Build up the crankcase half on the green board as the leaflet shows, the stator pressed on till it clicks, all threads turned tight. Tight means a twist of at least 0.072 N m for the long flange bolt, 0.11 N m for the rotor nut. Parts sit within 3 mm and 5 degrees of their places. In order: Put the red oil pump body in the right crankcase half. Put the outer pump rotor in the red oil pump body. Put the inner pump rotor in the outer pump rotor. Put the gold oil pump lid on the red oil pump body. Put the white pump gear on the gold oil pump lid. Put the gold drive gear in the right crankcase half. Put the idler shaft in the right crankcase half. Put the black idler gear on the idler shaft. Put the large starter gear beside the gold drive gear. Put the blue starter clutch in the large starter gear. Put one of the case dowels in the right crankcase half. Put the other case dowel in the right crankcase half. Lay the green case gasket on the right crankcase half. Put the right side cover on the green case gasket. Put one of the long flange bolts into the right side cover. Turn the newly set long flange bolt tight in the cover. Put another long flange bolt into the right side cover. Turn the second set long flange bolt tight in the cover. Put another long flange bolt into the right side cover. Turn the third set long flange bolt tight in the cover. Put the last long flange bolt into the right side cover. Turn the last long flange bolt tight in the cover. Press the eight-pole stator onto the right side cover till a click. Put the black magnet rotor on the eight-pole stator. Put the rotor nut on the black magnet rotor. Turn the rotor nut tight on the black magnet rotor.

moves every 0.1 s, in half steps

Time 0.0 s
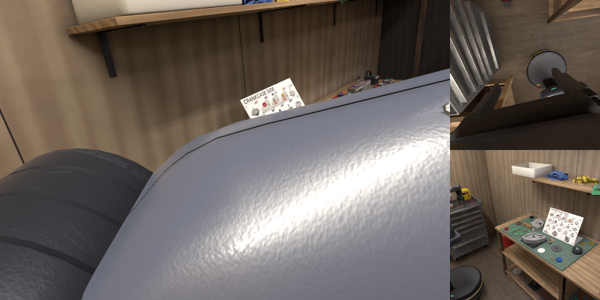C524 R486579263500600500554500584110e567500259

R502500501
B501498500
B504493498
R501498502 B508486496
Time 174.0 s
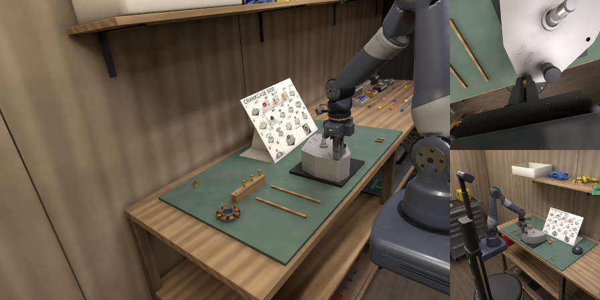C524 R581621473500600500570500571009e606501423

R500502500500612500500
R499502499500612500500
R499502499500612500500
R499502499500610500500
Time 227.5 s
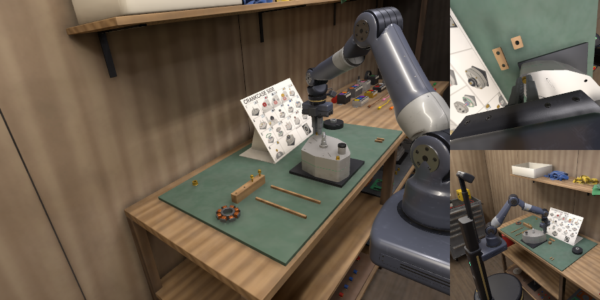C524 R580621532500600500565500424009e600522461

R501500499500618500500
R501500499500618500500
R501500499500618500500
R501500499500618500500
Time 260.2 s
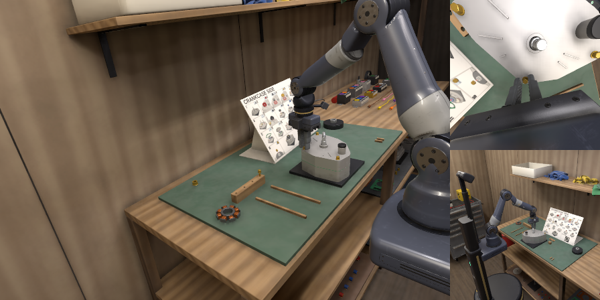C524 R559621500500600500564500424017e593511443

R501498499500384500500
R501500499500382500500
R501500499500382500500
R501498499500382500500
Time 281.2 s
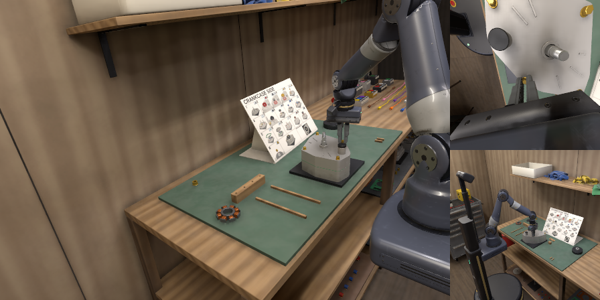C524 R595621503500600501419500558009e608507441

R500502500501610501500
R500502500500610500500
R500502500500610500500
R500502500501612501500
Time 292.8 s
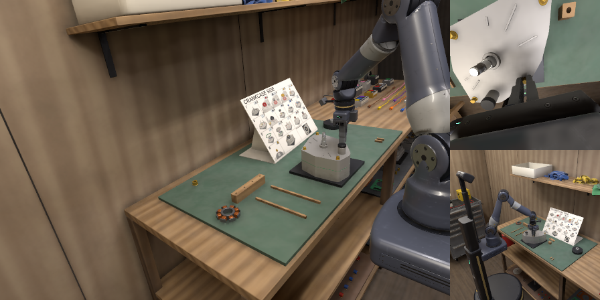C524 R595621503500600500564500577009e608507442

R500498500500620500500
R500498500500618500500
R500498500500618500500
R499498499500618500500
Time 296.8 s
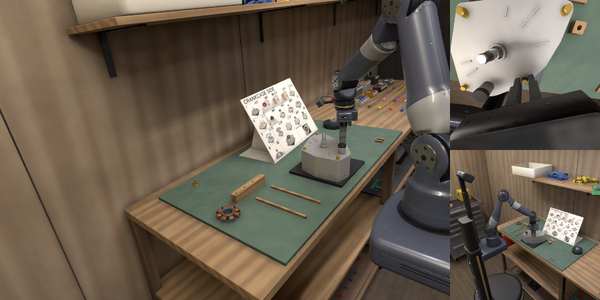C524 R595621503499600500529500596017e609507442

R499500499501382499500
R500498500500384500500
R501500499500388500500
R501500499500414500500
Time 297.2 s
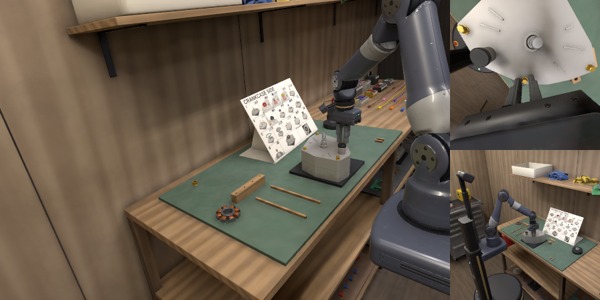C524 R595622503500600500436499577017e608507442

R500498500500448500483
R500498500500492500500
R501500499500530500500
R500500500500570500500
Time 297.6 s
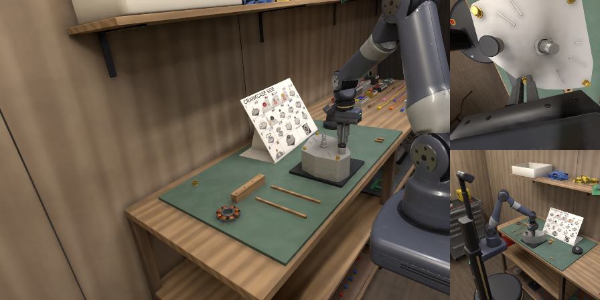C524 R595621503500600500428500569009e608507442

R500500500500602500500
R500500500500616500500
R500500500500618500500
R500500500500618500500
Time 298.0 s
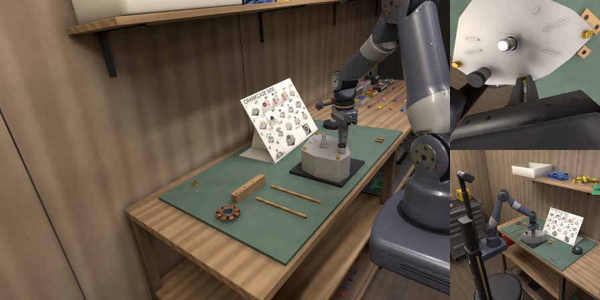C524 R595621503500600500502500600009e608507442

R500500500500620500500
R500500500500618500500
R500500500500618500500
R500500500500620500500
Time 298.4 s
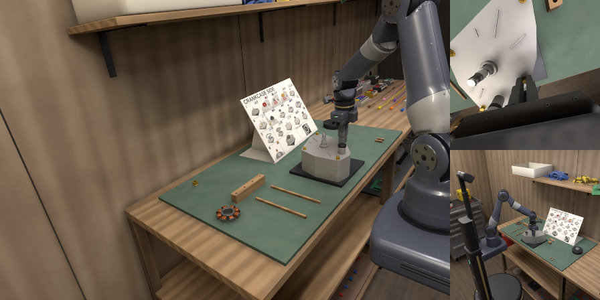C524 R595622503500600500572500569009e608507442

R500500500500618500500
R500500500500618500500
R499500499500618500500
R499500499500616500500
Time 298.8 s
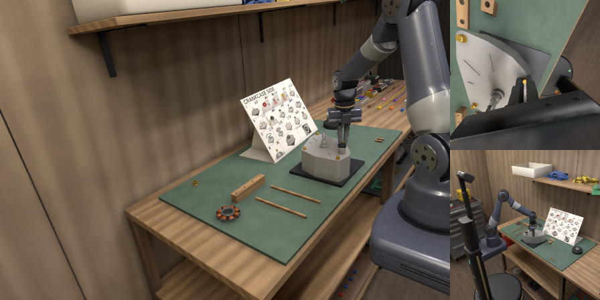C524 R595622503499600500599501486009e608507442

R499500499500618500500
R499500499500618500500
R499500499500618500500
R499500499500618500500
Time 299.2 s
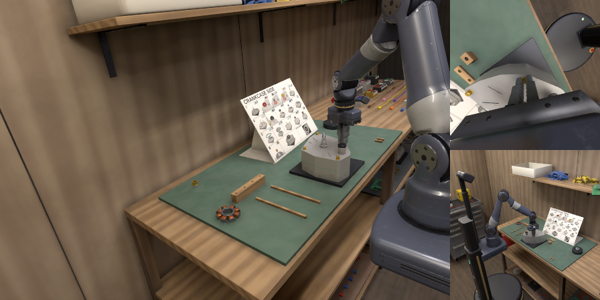C524 R595622503500600500542500409009e608507442

R499500499500618500500
R499500499500620500500
R500500500500618500500
R500500500500620500500
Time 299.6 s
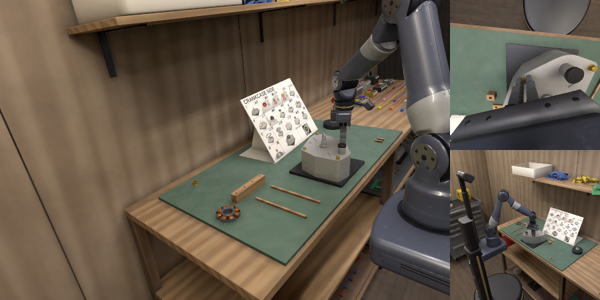C524 R595622503500600500454500411009e608507442

R500500500500612500500
R500500500500584500500
R500500500500550500510
R500500500500510500508
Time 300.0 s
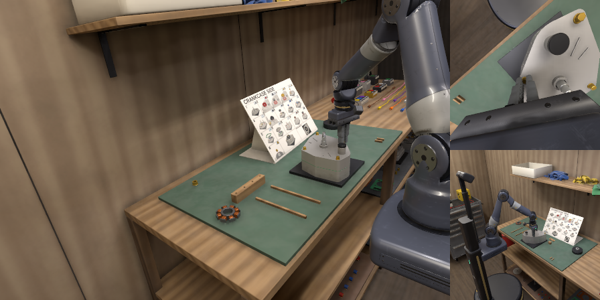C524 R595622503500600500410500455010e608507442

R500500500500470500500
R499500499500428500500
R499500499500398500500
R501498499500386500500
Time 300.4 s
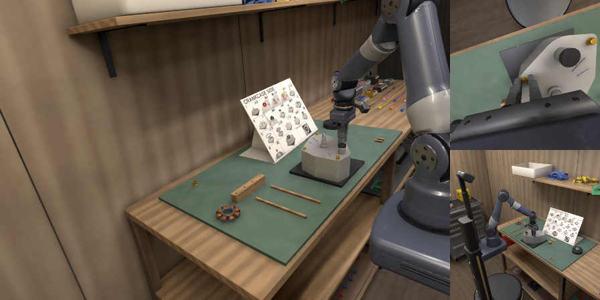C524 R595622503500600500441500419017e608507442

R501498499500382500500
R501500499500382500500
R500500500500380500500
R500500500500382500500
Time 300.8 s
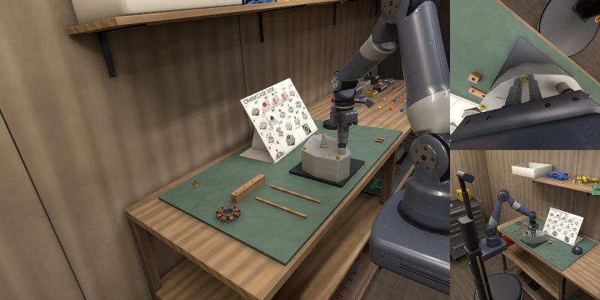C524 R595622503500600500526500403017e608507442

R501498499500382500500
R501498499500382500500
R500500500500380500500
R500500500500380500500
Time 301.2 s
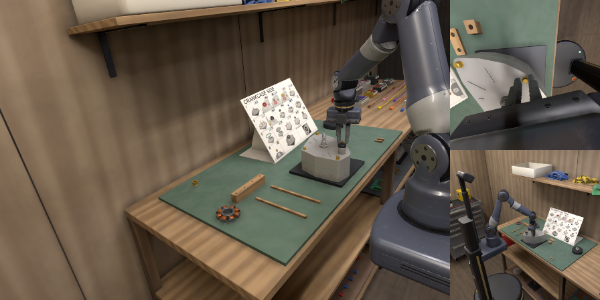C524 R595622503500600501592500460017e608507442

R501500499500382500500
R501498499500382500500
R500498500500382500500
R500500500500380500500
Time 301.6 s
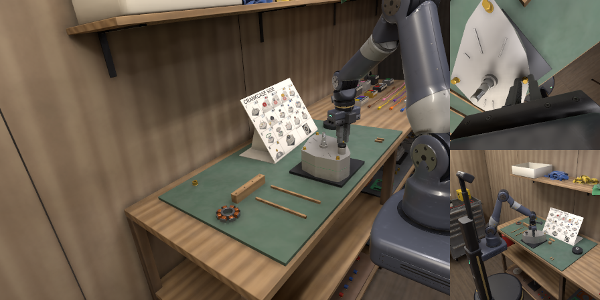C524 R595622503499600501588500547017e608507442

R501500499500382500500
R501500499500384500500
R500498500500380500500
R500500500500380500500
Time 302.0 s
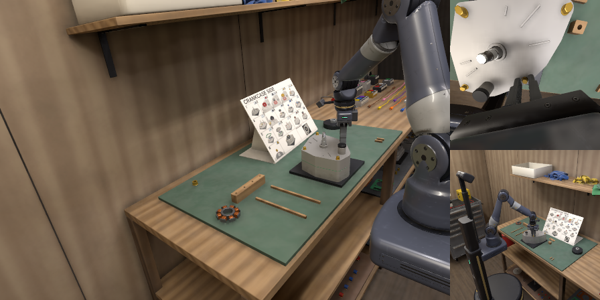C524 R595622503499600500518500598017e608507442

R500500497500382500500
R500500497501384499500
R500498500501388499500
R500498500500416500500
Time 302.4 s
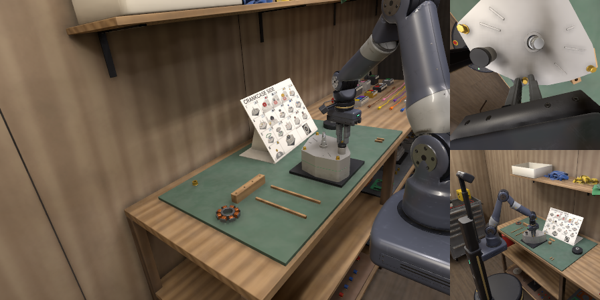C524 R595622503500600501444499583017e608507442

R501500499500448500500
R501500499500474500500
hold
hold
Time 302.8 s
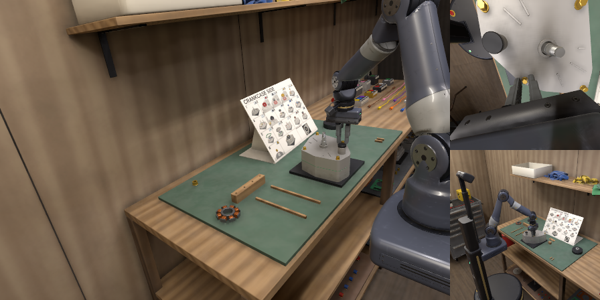C524 R595622503500600500419500558017e608507442

R500500500500518500483
R500500500500540500500
R500498500500570500500
R500498500500596500500
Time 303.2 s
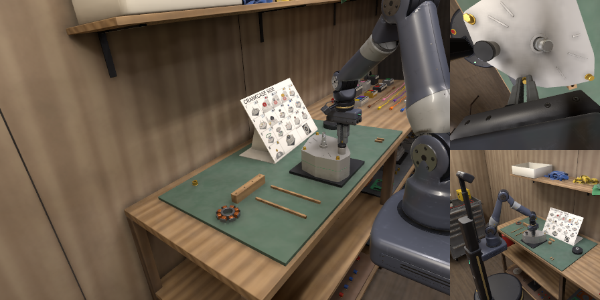C524 R595622503500600500440500580009e608507442

R500498500500608500500
R500498500500610500500
R500498500500612500500
R500498500500612500500
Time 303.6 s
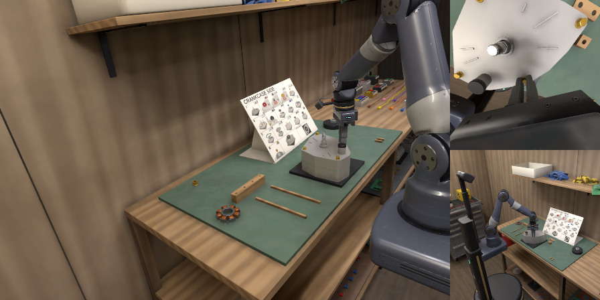C524 R595622503500600500518500598009e608507442

R500498500500612500500
R500498500500610500500
R500498500500612500500
R500498500500612500500
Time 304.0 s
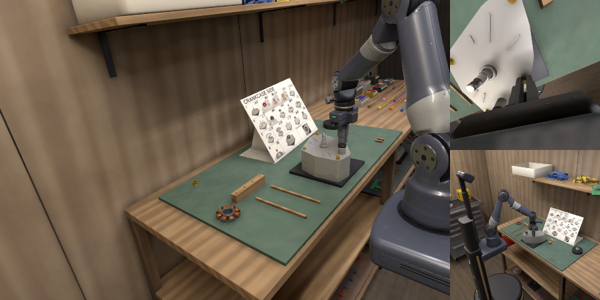C524 R595622503500600500580500561009e608507442

R500498500500610500500
R500498500500610500500
R499498499500612500500
R499498499500610500500
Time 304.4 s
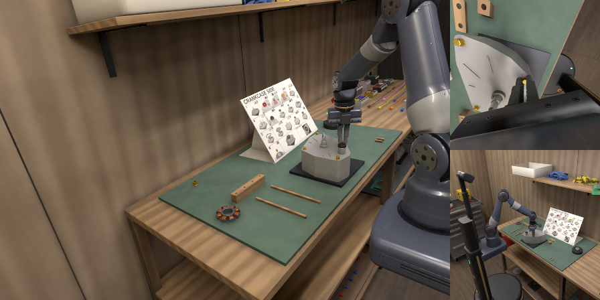C524 R595622503499600500596501470009e608507442

R499498499500610500500
R499498499500612500500
R499498499500612500500
R499498499500606500500
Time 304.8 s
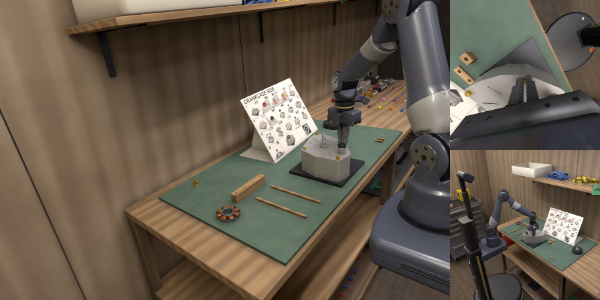C524 R595622503500600500542500409009e608507442

R499498499500580500500
R500498500500552500500
R500498500500526500500
R500498500500510500500
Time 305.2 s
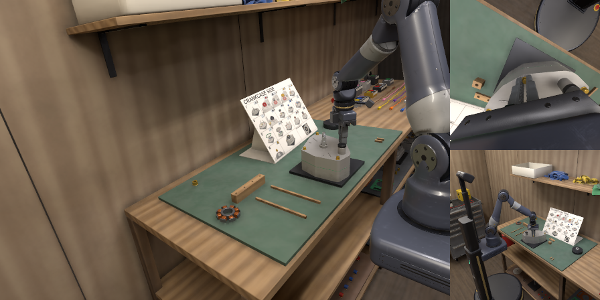C524 R595622503500600500501500400009e608507442

hold
hold
R500498500500502500510
R500498500500502500508
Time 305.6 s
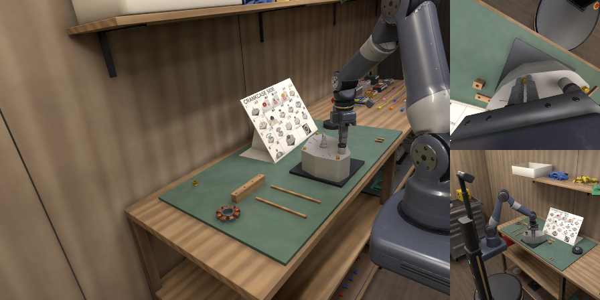C524 R595622503500600500500500400013e608507442

hold
hold
R500486497
R500462497
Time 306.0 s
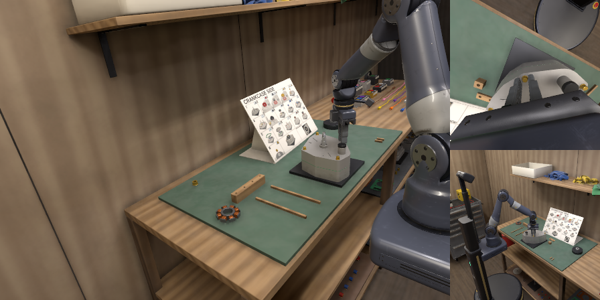C524 R595620503500600500499500400017e608507441

R493442495
R481432488
R461438478500500500540
R443450471500498500540
